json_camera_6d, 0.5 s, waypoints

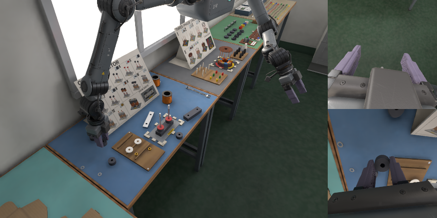R -270 141 941, 0 75 66, 35 -62 71, 33. L 638 -63 1009, 52 84 11, -68 49 -54, 94. Base. Camera 799, -1 -75 -66
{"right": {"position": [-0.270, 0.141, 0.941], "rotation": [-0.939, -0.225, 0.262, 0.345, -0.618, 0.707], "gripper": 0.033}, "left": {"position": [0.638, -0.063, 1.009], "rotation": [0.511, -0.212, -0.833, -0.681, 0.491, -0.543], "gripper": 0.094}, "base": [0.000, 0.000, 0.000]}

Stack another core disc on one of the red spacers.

{"right": {"position": [-0.192, 0.064, 0.933], "rotation": [-0.939, -0.222, 0.263, 0.345, -0.622, 0.703], "gripper": 0.027}, "left": {"position": [0.638, -0.064, 1.009], "rotation": [0.511, -0.212, -0.833, -0.681, 0.491, -0.543], "gripper": 0.094}, "base": [0.000, 0.000, 0.000]}
